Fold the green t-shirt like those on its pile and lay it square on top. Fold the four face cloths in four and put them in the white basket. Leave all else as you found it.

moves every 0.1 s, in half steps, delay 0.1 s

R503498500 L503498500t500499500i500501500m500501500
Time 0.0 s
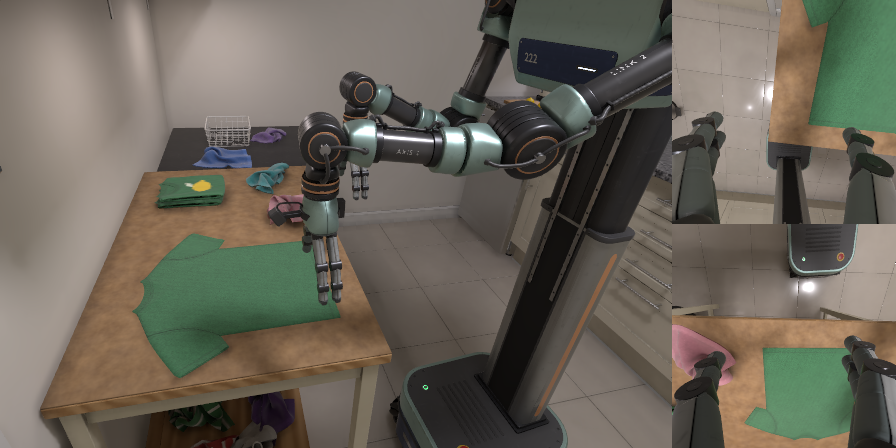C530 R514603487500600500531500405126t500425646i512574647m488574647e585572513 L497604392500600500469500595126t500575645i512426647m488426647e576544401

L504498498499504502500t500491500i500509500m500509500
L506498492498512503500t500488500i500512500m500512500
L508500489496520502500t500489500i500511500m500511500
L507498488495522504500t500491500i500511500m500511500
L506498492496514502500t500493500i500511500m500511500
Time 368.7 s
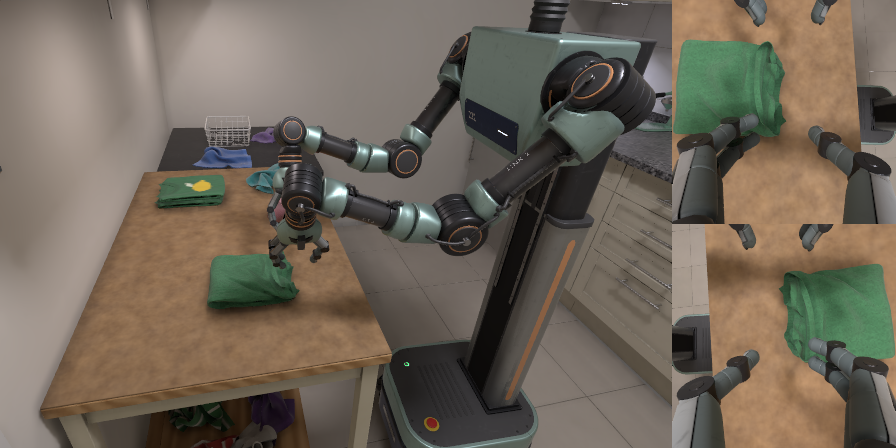C530 R479627468507591460401500483054t500464645i512535647m488535647e552593510 L486627432494592540599499517054t500536645i512464646m488465647e568593419

B462506498
B475503499
hold
hold
hold
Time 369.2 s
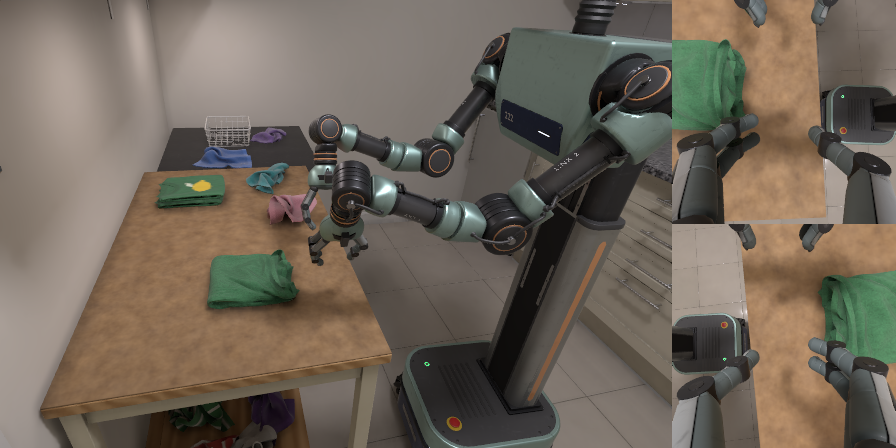C530 R499625470506591460401499484054t500464645i512535647m488535647e569593511 L505625433493591540599501516054t500536645i512464646m488465647e584593420

hold
hold
hold
hold
hold
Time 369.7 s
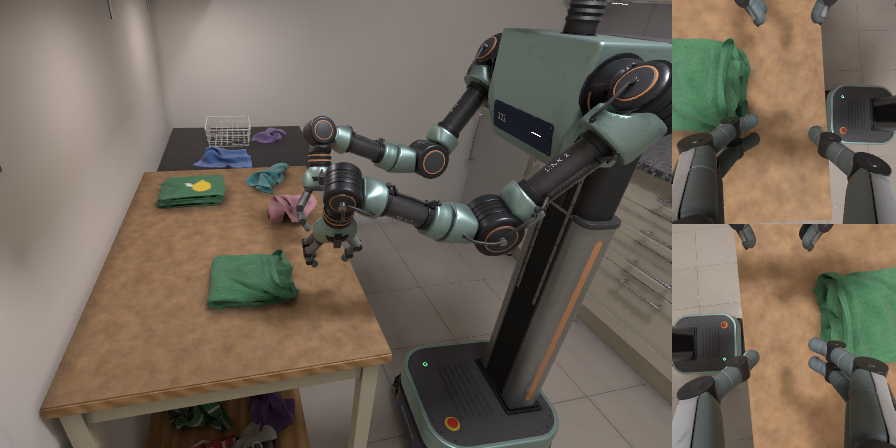C530 R497626470506591460401499484054t500464645i512535647m488535647e568593511 L503626433493592540599500516054t500536645i512464646m488465647e583593420

hold
hold
R488498496502500504500 L491498506496500505500
R470500493506500509500 L477500511491500509500
R448504489510498517500 L461504513486500512500
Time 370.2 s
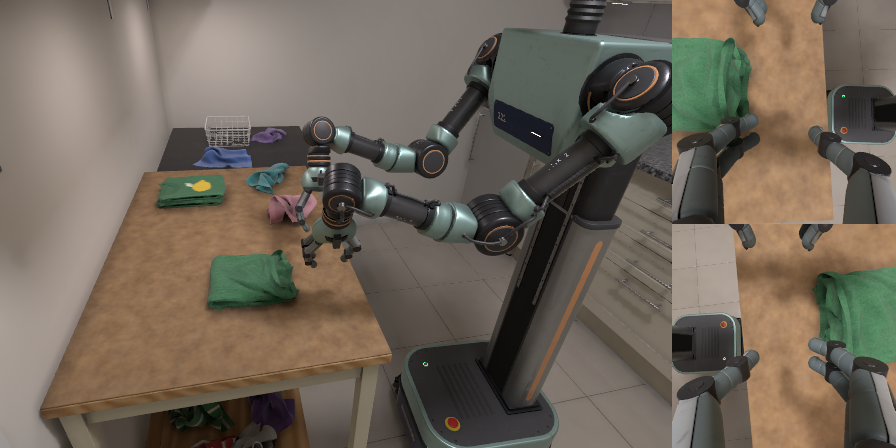C530 R495627469506592460401499484054t500464645i512535647m488535647e567592510 L501627434492592539599501516054t500536645i512464646m488465647e583593421

R433512486512498521500 L446512513482500514500
R431522486514498525500 L444524509479500519500
R437532491516498526500 L447532501477500521500
R448544494512498521500 L456544493484500515500
R460552498506500512500 L466552485491500509500
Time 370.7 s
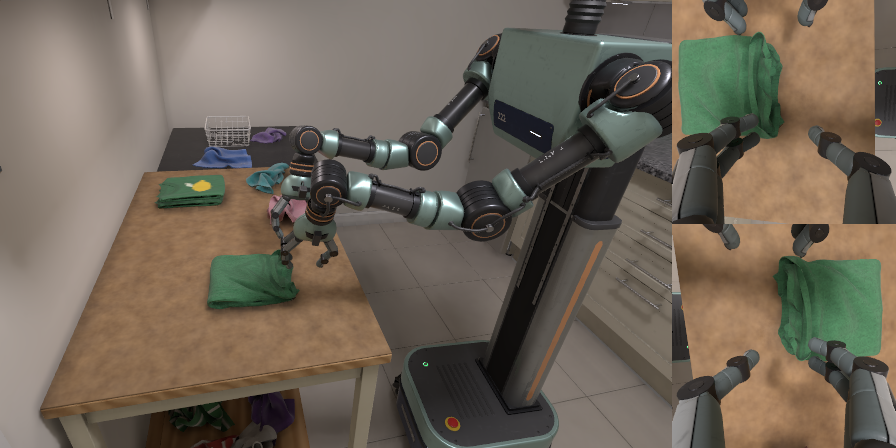C530 R477632466488595471404482480054t500464645i512535647m488535647e561585506 L487632436479595523597518514054t500536645i512464646m488465647e579588427

R474550501 L479548482
R486538502 L488538486
R496518502 L496518492
hold
R506498502499500502500
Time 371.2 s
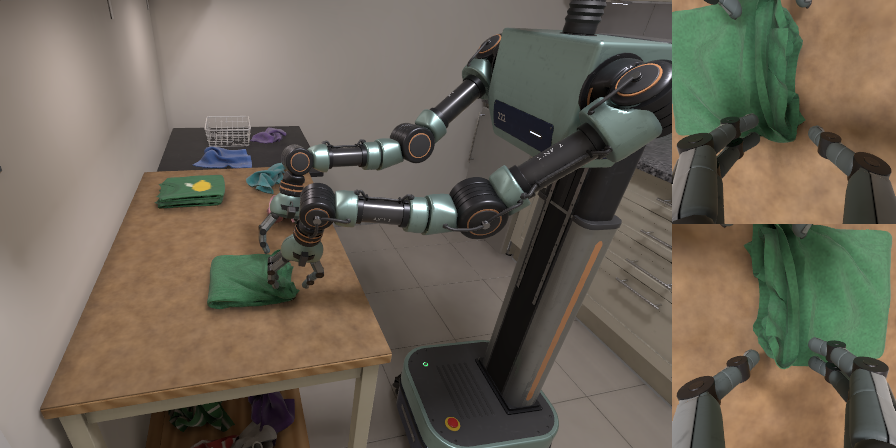C530 R470644466484595474405478480054t500464645i512535647m488535647e556581507 L481644432476595519597522513054t500536645i512464646m488465647e575586424

R504498501
R502500501 L502500501
R500508500 L500510503
R503520500 L498520506
R504524498 L495524506500500503500
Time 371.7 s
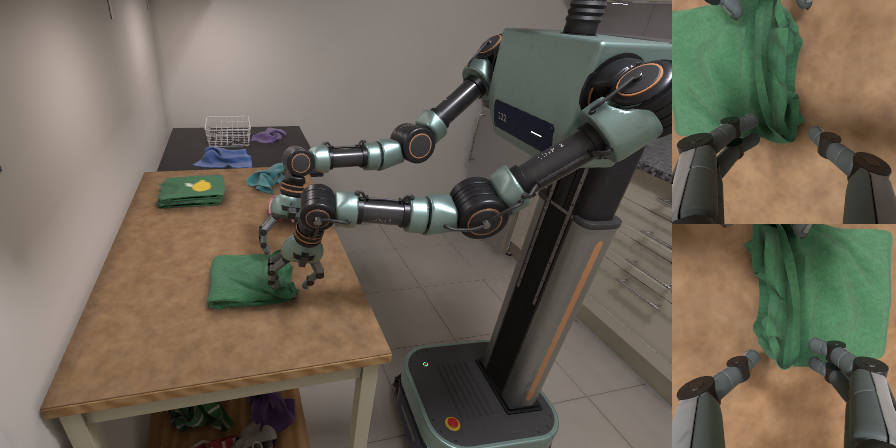C530 R470645466483595473405478480054t500464645i512535647m488535647e556581507 L481645432476595519597522513054t500536645i512464646m488465647e575586424

R504522498 L496522505
R503512500 L500510503
hold
hold
hold
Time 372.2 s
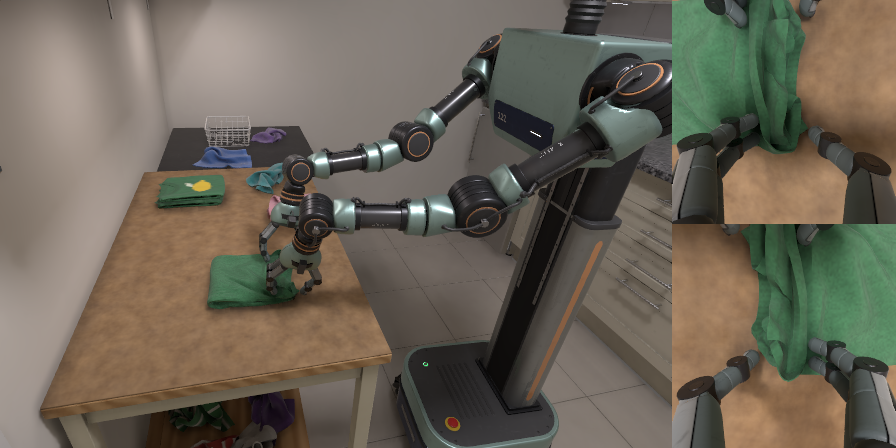C530 R470650466483595473405478480054t500464645i512535647m488535647e555580507 L480649433475595519596523513054t500536645i512464646m488465647e574585424

R503498500 L502500501
R501502498 L502502501
R501502498 L500504500
R501502498 L502506501
R503504500 L500504503
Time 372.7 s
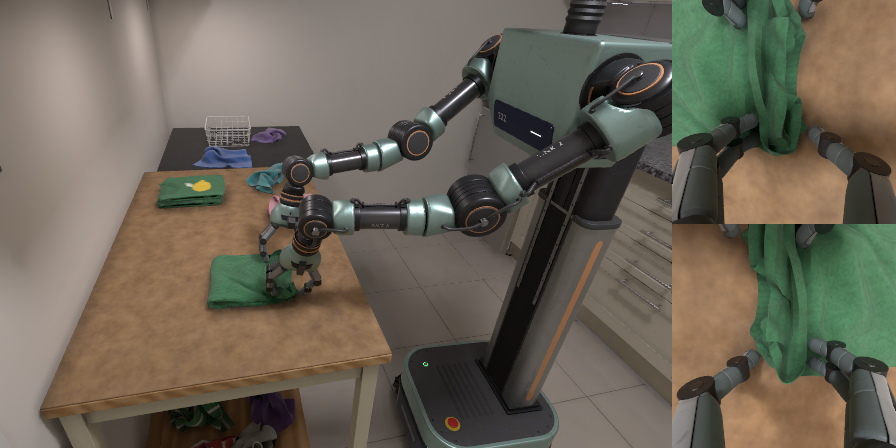C530 R470650465483595473405478480054t500464645i512535647m488535647e554579507 L479651434475595519596523513054t500536645i512464646m488465647e574584423

R503506500 L500506503
hold
hold
Lt500501501
Rt500499501
